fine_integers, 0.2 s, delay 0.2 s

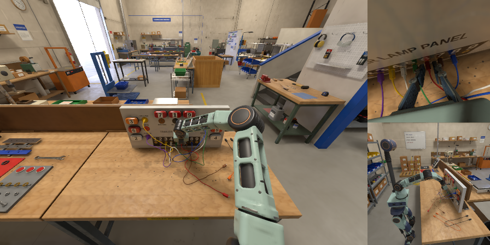R 693 151 78, 48 -1 -88, 1 -100 1, 25. Base. Head 0 34. Camera 9 135 728, 83 0 -56, 0 -100 0
69290,15105,7845,30317,227,7787,2549,0,0,0,0,5946

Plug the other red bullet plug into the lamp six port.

69081,15219,8265,30307,242,7787,3406,19,4,0,-6,5948
